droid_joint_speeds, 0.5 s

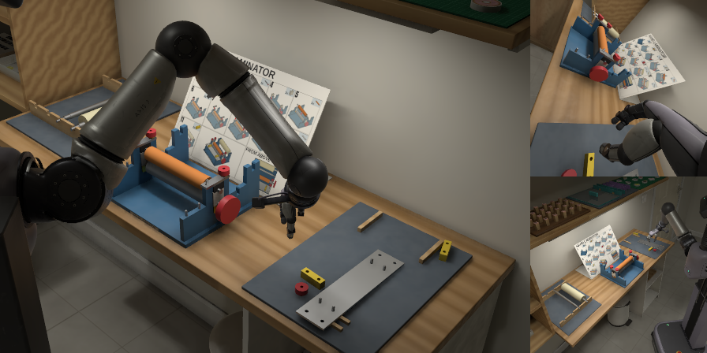R joints 148 32 -82 109 -102 67 42, 212 -521 1002, 0 0 -100, 100 2 0, 32, tips 13 17 104, 20 62 106, 6 61 105, -8 34 55. Torso joints 816. Base. Camera -820 -395 1779, 84 -6 -54, -6 -100 2

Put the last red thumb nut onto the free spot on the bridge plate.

[0.00, 0.39, 0.05, -0.21, -0.02, -0.08, -0.22, 0.59, 0.000, 0.000, 0.000, 0.000, 0.000, 0.000, 0.000, 0.000, 0.000, 0.000, 0.000, 0.000, -0.001, 0.000, 0.000, 0.000]
